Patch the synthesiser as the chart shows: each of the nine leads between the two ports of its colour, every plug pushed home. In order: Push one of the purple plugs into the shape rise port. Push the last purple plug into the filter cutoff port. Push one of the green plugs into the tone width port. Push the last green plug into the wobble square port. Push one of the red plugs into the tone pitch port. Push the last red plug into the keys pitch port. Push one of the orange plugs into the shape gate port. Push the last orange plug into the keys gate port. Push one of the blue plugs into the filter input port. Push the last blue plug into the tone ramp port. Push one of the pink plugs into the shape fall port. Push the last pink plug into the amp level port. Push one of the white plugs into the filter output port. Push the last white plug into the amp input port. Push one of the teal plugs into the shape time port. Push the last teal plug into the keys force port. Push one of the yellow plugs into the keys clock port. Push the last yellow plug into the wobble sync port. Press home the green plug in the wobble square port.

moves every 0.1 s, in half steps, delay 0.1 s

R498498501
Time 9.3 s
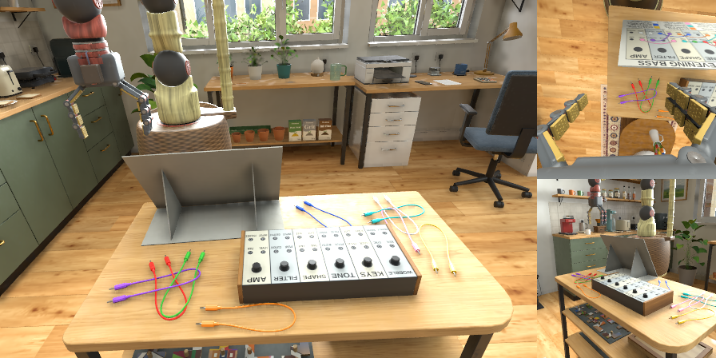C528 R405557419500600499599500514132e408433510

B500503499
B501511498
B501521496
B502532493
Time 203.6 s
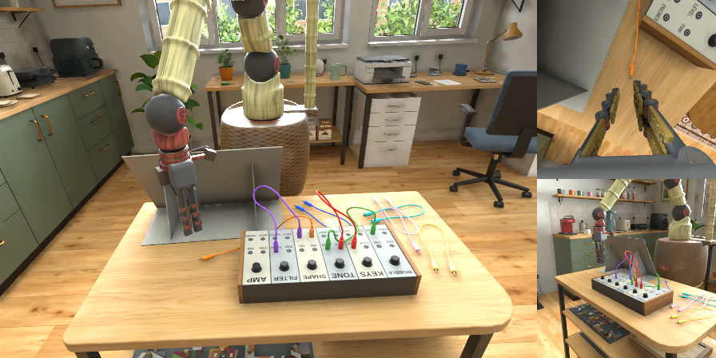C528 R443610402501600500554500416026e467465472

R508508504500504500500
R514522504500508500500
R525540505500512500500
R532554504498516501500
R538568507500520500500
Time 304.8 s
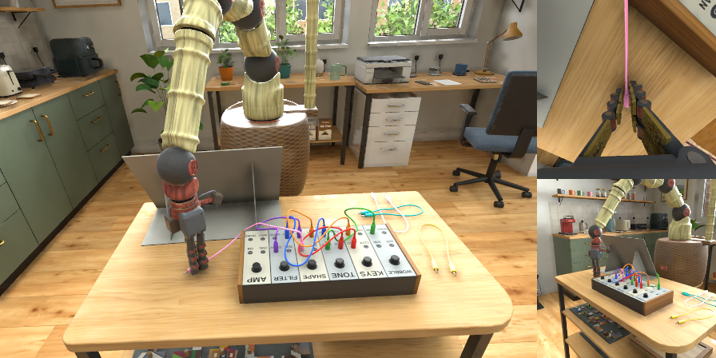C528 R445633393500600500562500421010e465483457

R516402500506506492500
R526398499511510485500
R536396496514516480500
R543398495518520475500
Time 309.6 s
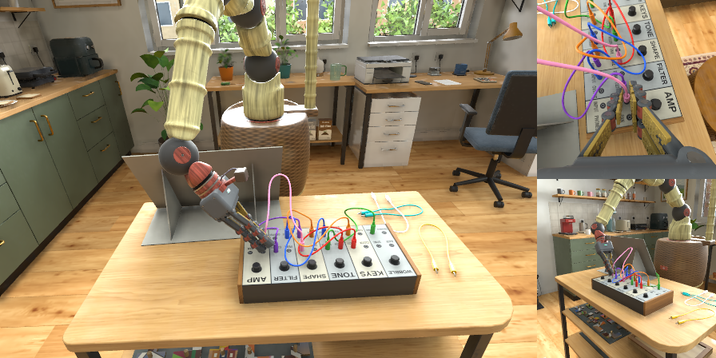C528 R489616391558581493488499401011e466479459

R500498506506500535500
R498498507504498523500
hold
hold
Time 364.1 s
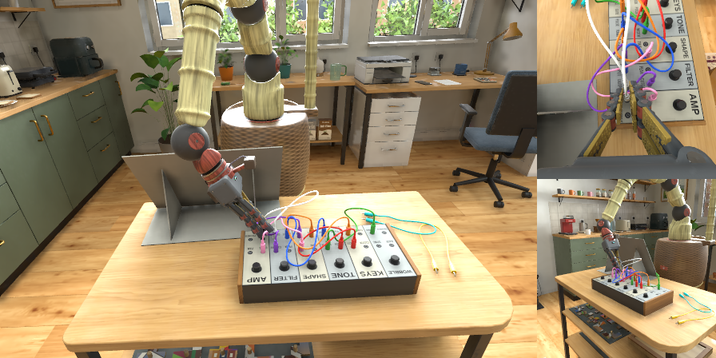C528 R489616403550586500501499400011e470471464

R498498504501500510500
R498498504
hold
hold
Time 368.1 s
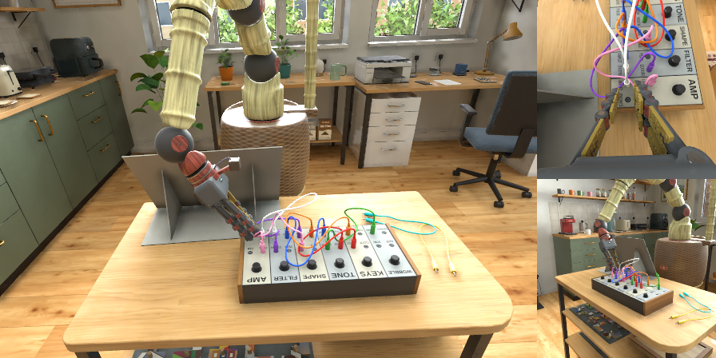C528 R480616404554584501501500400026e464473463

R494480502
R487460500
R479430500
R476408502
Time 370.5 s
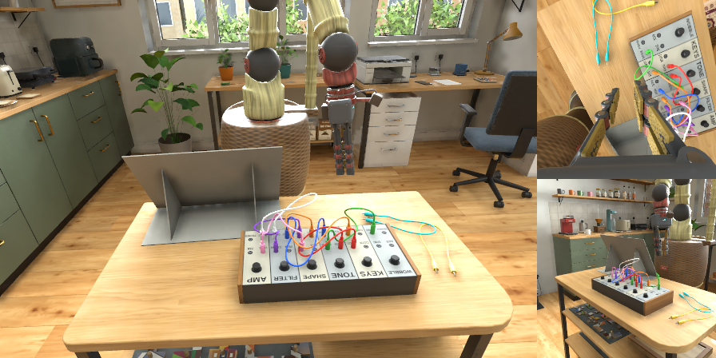C528 R547588428513599495466500406026e511442497

R576578528505512509500
R574578526505512509500
R566580523505510509500
R555578522504508507500
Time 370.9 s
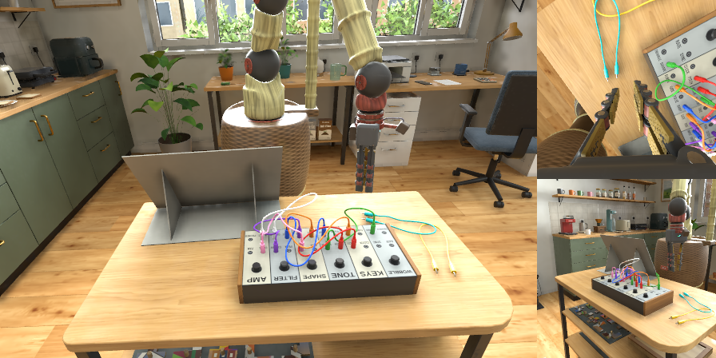C528 R564605433504600498458500409026e527452488

R533564514503506503500
R512544508
R500520503
R496506501500500500500
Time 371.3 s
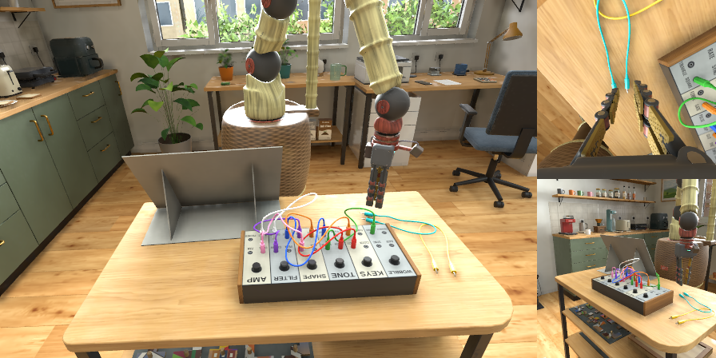C528 R573619436500600500454500411026e537462483

hold
hold
R500496500499500498500
hold
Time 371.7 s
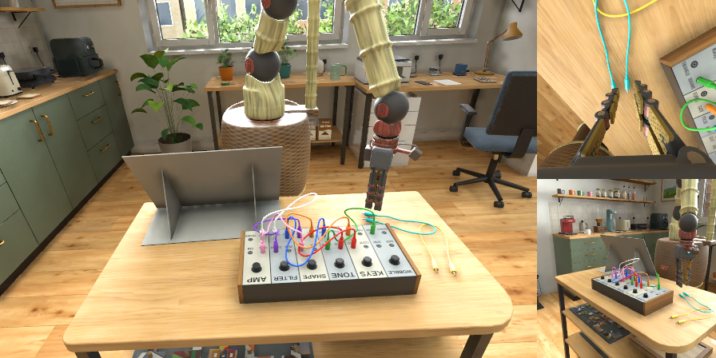C528 R572621436499600501454500411026e538463482

R498500501
R500512500
R506528498
R509542495
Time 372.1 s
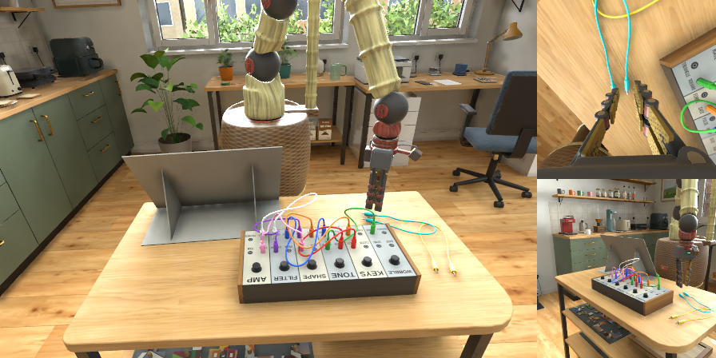C528 R573622436500600500454500411026e538464481

R507548496
R505546496
R500538500
R497528503
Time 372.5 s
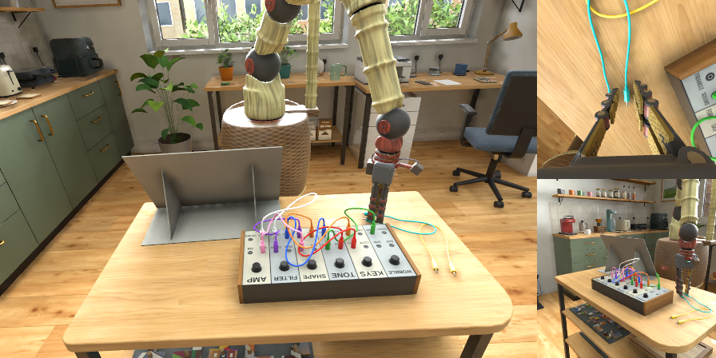C528 R575632435500600500454500411026e542472477

R498516501
hold
hold
R498502504500500500490
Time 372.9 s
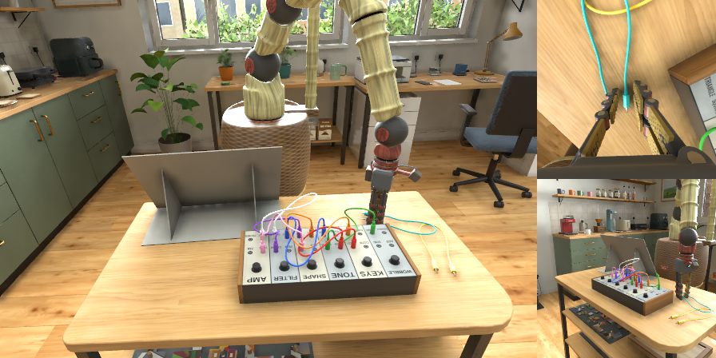C528 R575636435500600500454500411026e544475475

R498502504500500500490
R498502504500500500490
hold
hold
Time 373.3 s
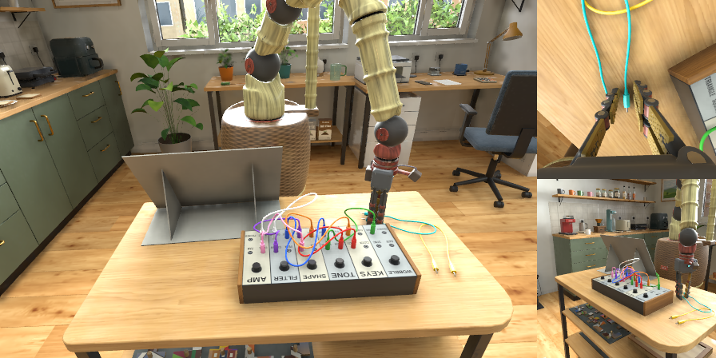C528 R575636435500600499454499411026e544475475

hold
R497502503501498502486
hold
hold
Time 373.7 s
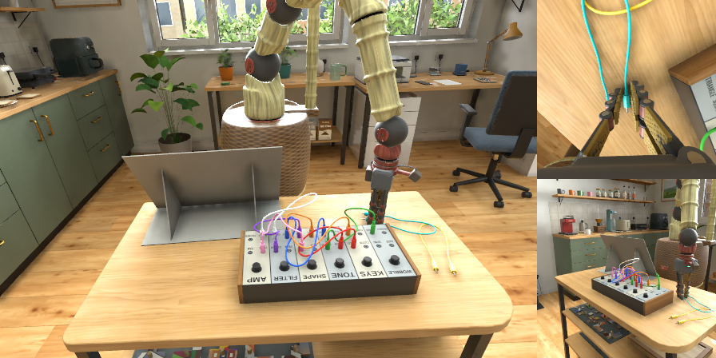C528 R575636435500600499454500411016e544475475

hold
hold
hold
R498500504502500499500
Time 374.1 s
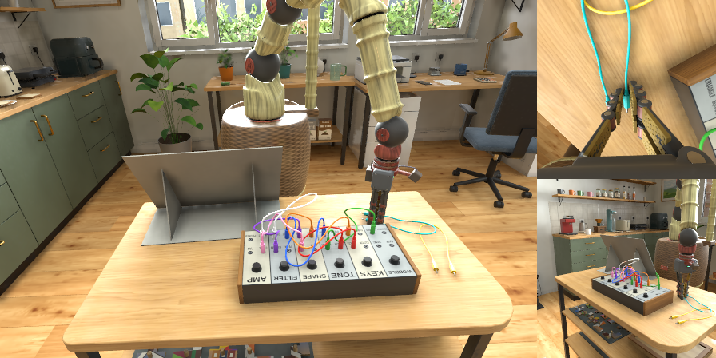C528 R575636434500600500455499411011e544475475

hold
hold
R498500504500500500504
hold
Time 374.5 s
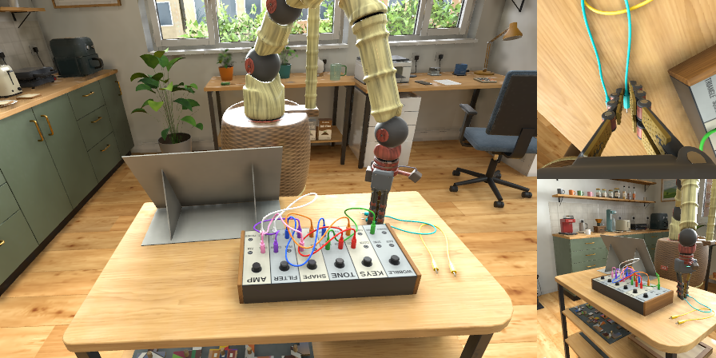C528 R575636434500600500455500411010e544475475

hold
hold
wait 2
R498482504
R498462504500498497500
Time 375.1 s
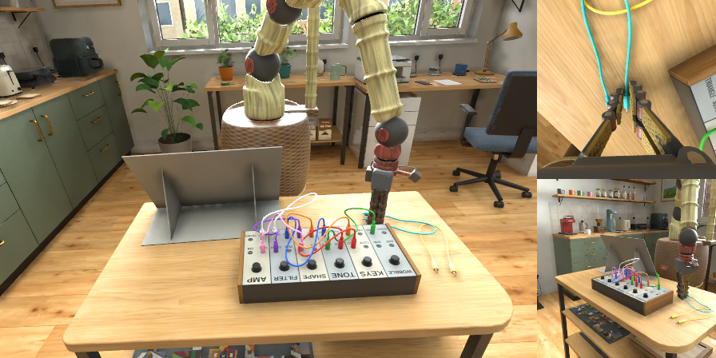C528 R575636434500600500455500411010e544475475

R497434503498498494500
R496414501498498494500
R493402498495496491500
R488400492494494487500
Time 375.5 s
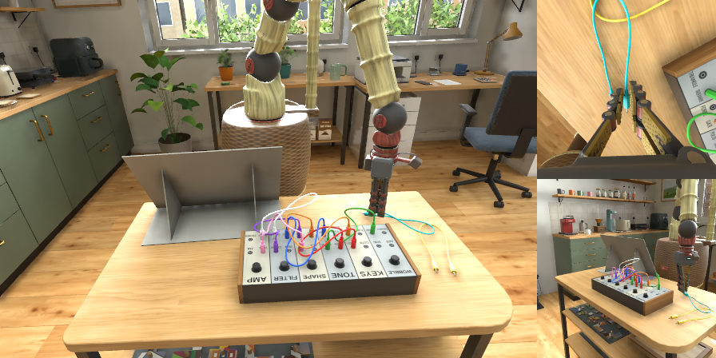C528 R575625435503600498456500410010e539466480

R479402481490490479500
R470402470490488472500
R461410463489486468500
R455420459489484465500
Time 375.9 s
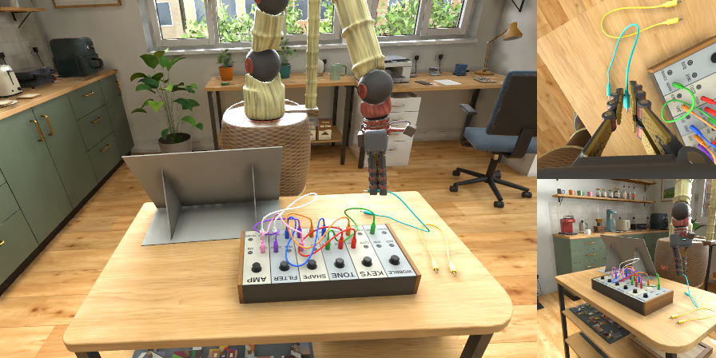C528 R571605431518598492462500408010e525452490

R448432455489482462500
R438442448488482458500
R427454441488480455500
R419468435488480455500
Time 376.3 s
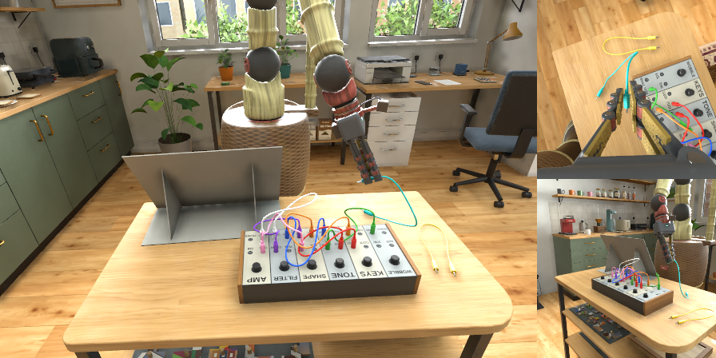C528 R559590421544589488473501404010e507449495

R414480432489482457500
R409490433491482455500
R410498434494482455500
R413506437495484457500
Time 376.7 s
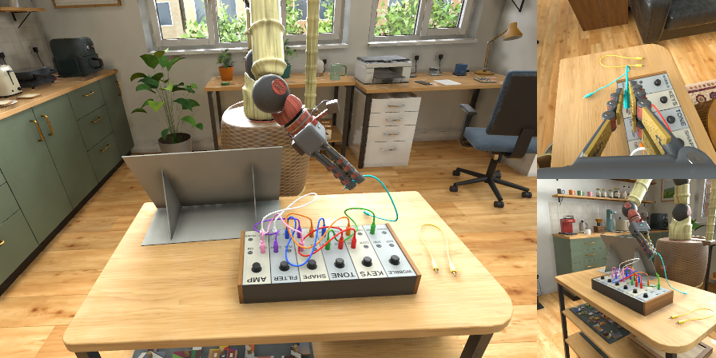C528 R542585407571569491487500401010e492459483

R422518445497486463500
R436536455498488470500
R452544468499490477500
R470542480500494484500
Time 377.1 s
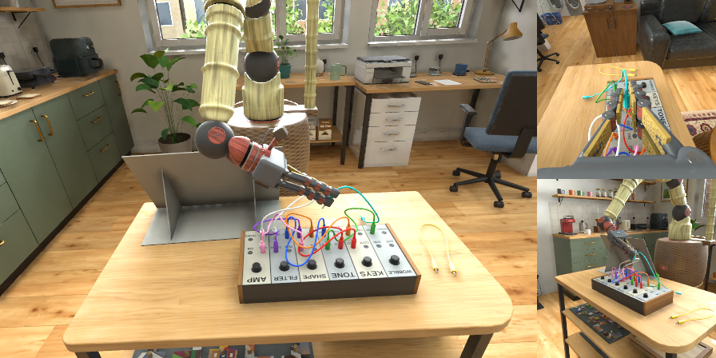C528 R525589394588548498498500400010e477478465

R485530492501496492500
hold
hold
hold
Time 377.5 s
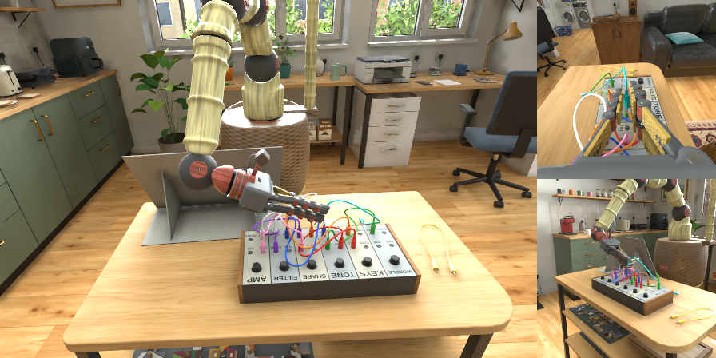C528 R521596390592540501501500400010e472489458

hold
hold
hold
hold
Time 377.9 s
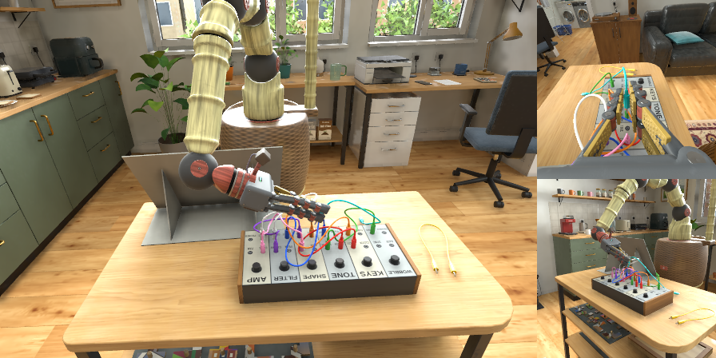C528 R521596391591541501501500400010e473488458

hold
R494506502
R491518502
R487530500
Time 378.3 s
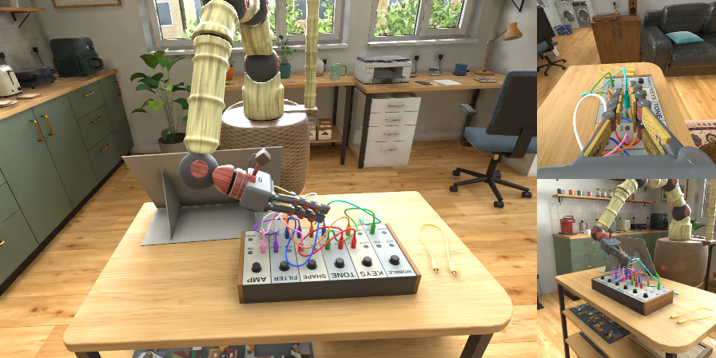C528 R521596391591541501501500400010e472489458

R486538502
R491542502
R500540503
R510534502
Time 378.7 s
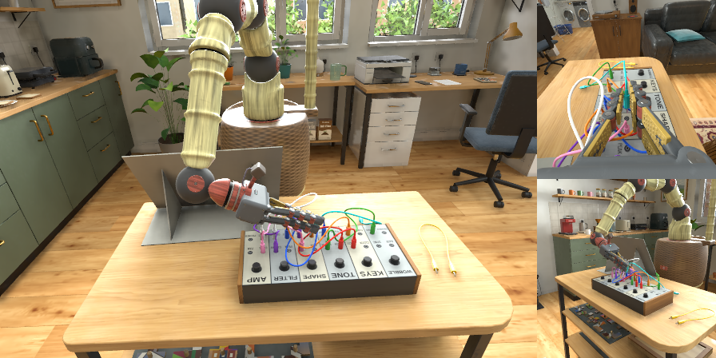C528 R518605391591540502502500400010e470495455

R515528503
R518522503
R515516503
hold
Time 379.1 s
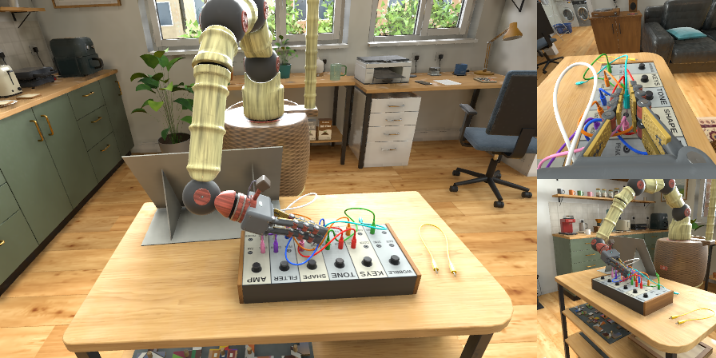C528 R520611391591541502502500400010e471500453

R503502503
hold
hold
hold
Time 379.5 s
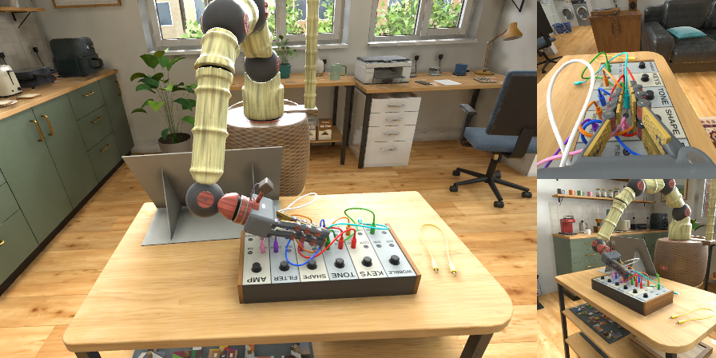C528 R522613391591541501501500400010e472501452

hold
hold
hold
hold
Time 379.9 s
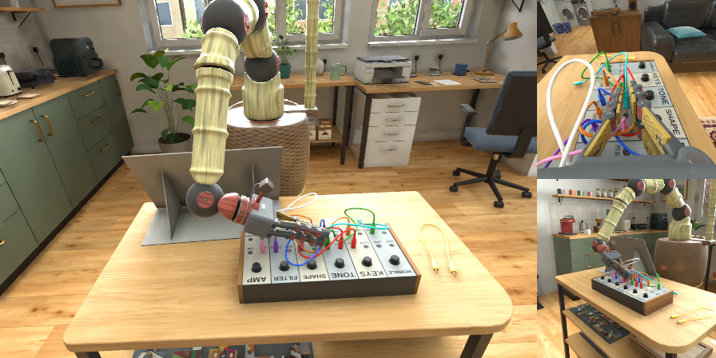C528 R522613391591541501501500400010e472501452

hold
hold
hold
hold
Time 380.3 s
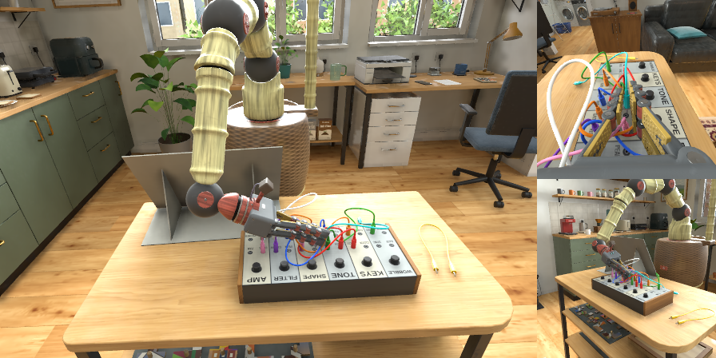C528 R522613391591541501501500400010e472501452

hold
hold
hold
hold
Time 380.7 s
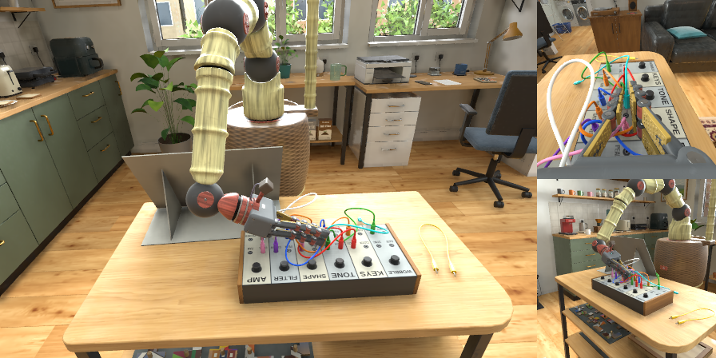C528 R522613391591541501501500400010e472501452

R503502503
R507508505
R507512505
R504510502
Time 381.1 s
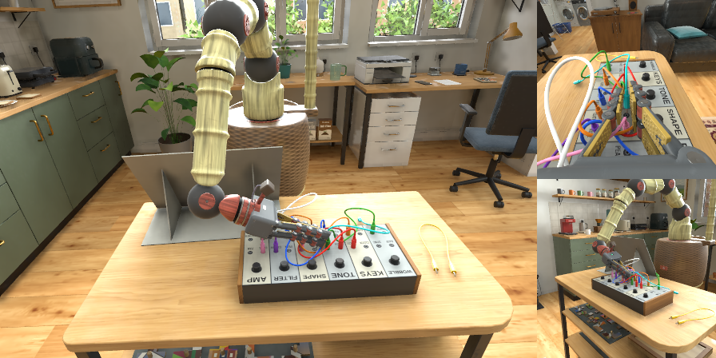C528 R522614391591541502502500400010e472502452

R501506502
hold
hold
R500500503
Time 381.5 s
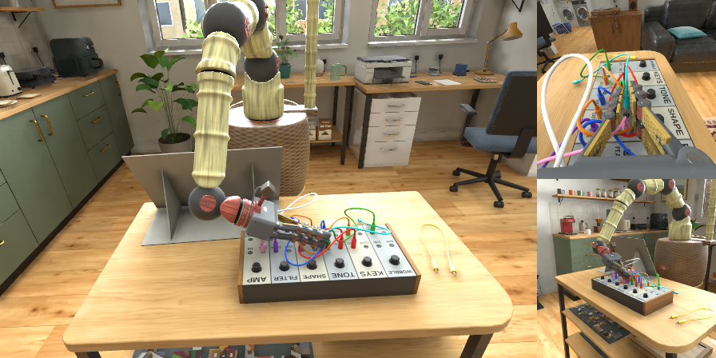C528 R523615391591540501501500400010e472503451

R498496501
R497498503
R495500504
R495502504
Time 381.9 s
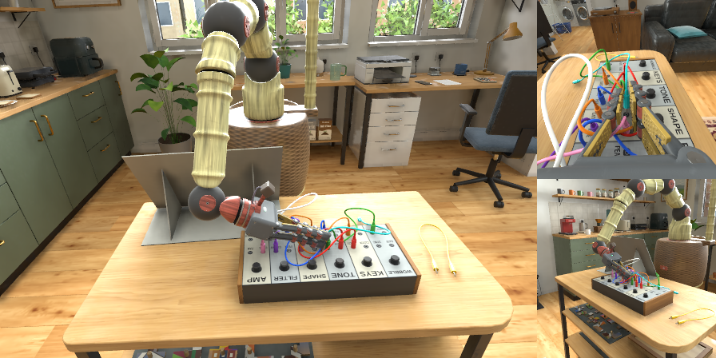C528 R522615391591541501501500400010e472503452

R495504504
R495506504
R495508504
R493508504500500506500
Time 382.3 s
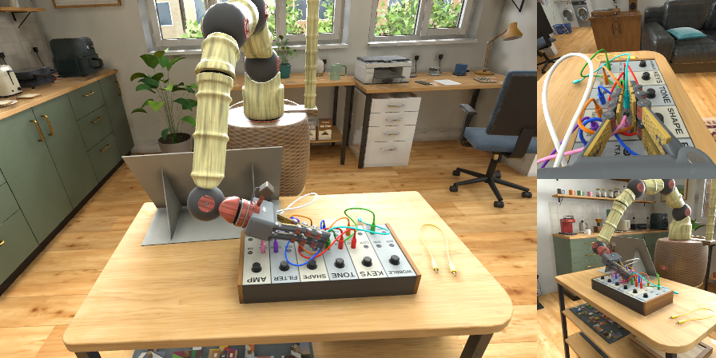C528 R522615391592540501501500400010e472503451

R491508505499502511500
R493502504498502520500
R493502504499500530500
R493502504500498534500
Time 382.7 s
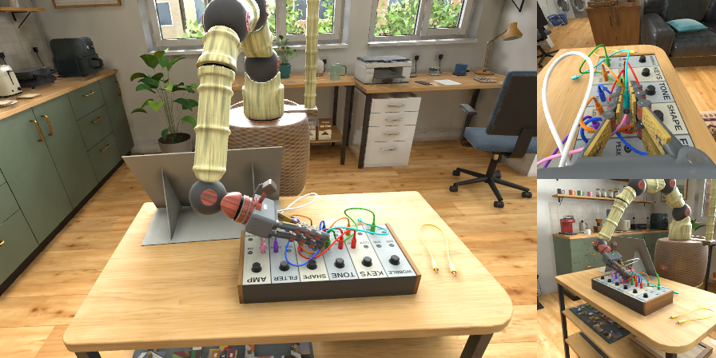C528 R522616391588548500501500400011e473500453

R493502504500500534500
R492502506500500531500
R492502506501500533500
R492502506501500533500
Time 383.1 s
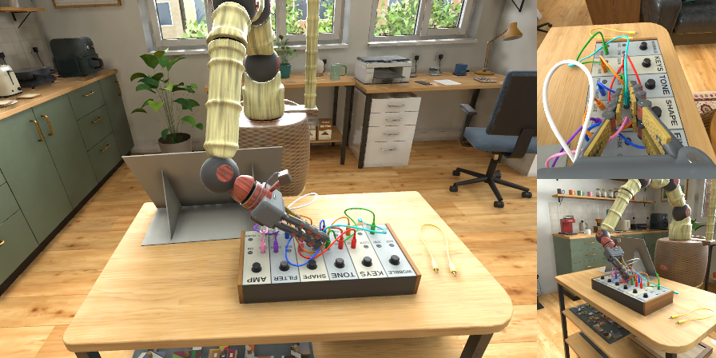C528 R521615391575566500501499400011e478489457

R492500506500500534500
R494500508500500534500
R497498505500498534500
R500496506501498533500
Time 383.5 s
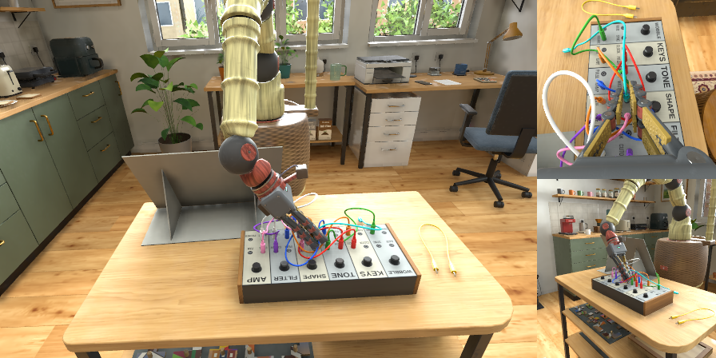C528 R520616391557582500500499400011e485481461

R500496506500500531500
R498494504500500518500
R497494505501500507500
R495494504
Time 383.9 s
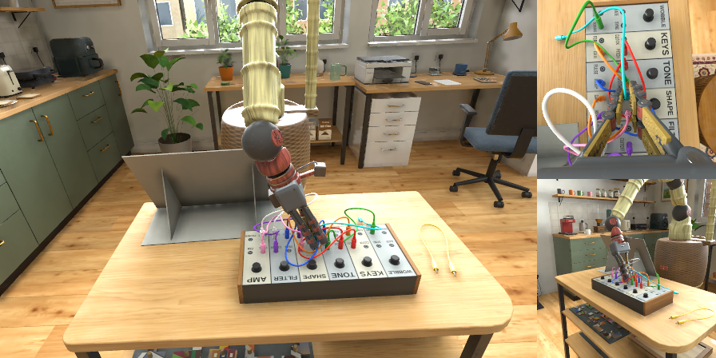C528 R521616391543590500501499400011e491475463

hold
hold
hold
R498496504500500500490
R497500505502500499500
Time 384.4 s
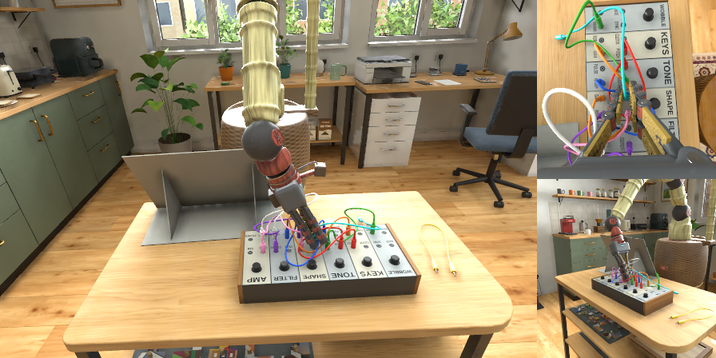C528 R521616391542591500501500400011e491475463

R495504504502500496500
R498510504
R498514504
R500514506
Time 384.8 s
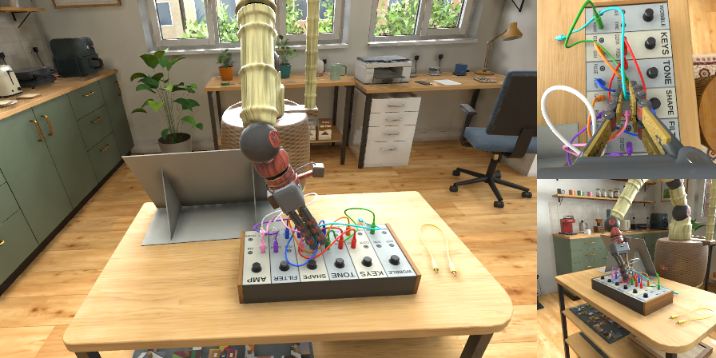C528 R521616391544590500501500400011e491476462

R500514506500500503500
R501514504501500504500
R502516506501500504500
hold
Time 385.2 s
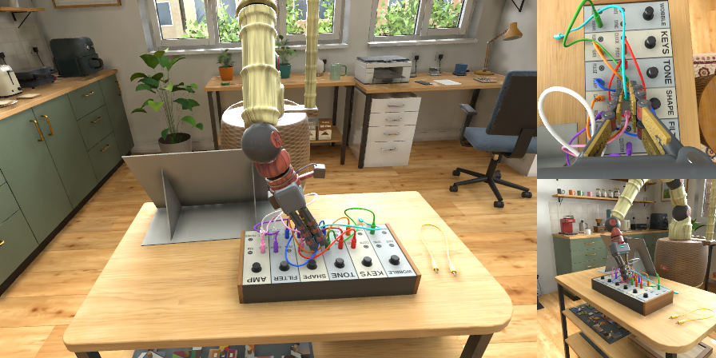C528 R521617391542591500501499400010e491477462

R501510507500500503500
R500510506
R500510506501500502500
hold
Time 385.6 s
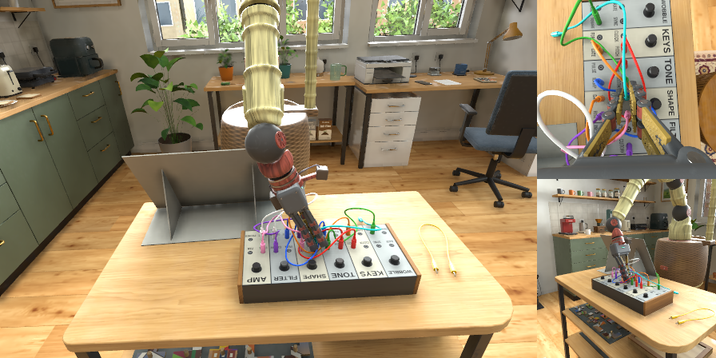C528 R521618391541591499501499400010e492477462

hold
R500504506501500502516
R500498506
R501496507
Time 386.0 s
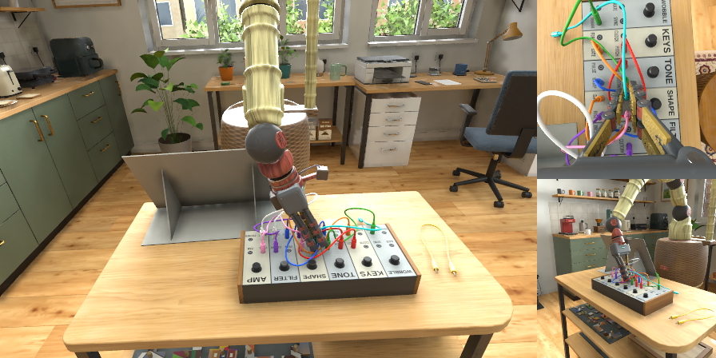C528 R521618391540592500501499400010e492477462

hold
hold
R498494504
R496486501
